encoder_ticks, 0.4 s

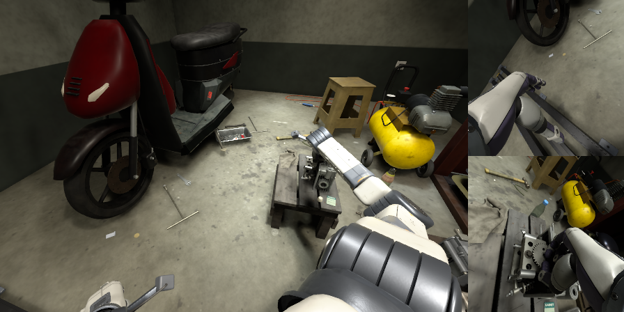R joints -12 61 29 74 22 -74 61, 352 -810 338, -1 -8 -100, 8 -99 8, 0, tips 17 35 106, 19 56 108, 7 44 68, -10 40 61, -21 39 55. L joints 2 -6 -42 131 -28 -105 27, 382 11 347, 0 0 -100, -100 0 0, 96, tips 15 12 123, 21 -106 124, 4 -106 125, -13 -107 122, -28 -104 102. Torso joints 160. Base. Camera 113 -60 887, 58 -56 -59, -69 -72 0
1915,2744,2374,2888,2303,1205,2740,0,17,35,106,19,56,108,7,44,68,-10,40,61,-21,39,55,2072,1982,1565,3538,1734,854,2357,96,15,12,123,21,-106,124,4,-106,125,-13,-107,122,-28,-104,102,160,0,0,2048

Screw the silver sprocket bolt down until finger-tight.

2261,2714,2155,2700,2124,945,3093,0,18,39,105,20,51,106,7,44,64,-10,41,59,-21,41,53,2072,1982,1565,3539,1734,854,2357,96,15,12,123,21,-106,124,4,-106,125,-13,-107,122,-28,-104,102,160,0,0,2048
